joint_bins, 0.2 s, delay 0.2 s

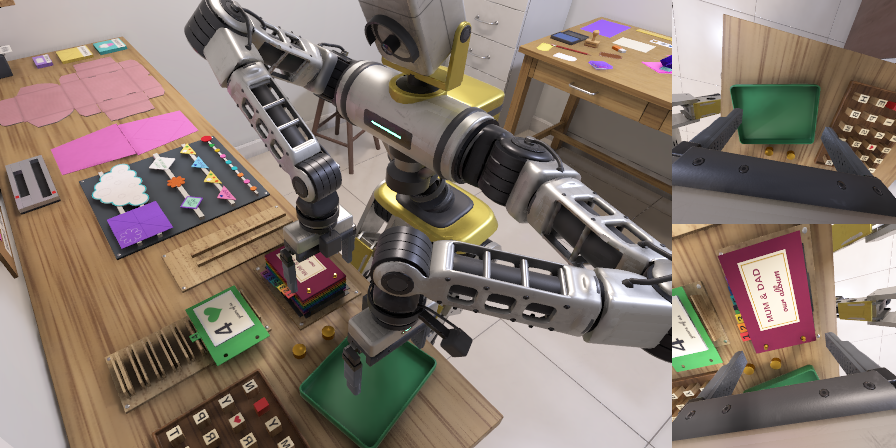R joints 124 0 -117 110 -62 57 8, 303 43 84, 0 0 -100, -100 7 0, 110. L joints 105 68 -96 122 -81 94 -39, 359 269 127, 0 0 -100, 100 -6 0, 110. Torso joints 356. Base. Camera 625 476 697, -47 -56 -68, -77 64 0

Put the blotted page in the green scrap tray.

128 128 128 127 128 128 128 255 128 128 128 128 128 128 128 255 128 128 128 128
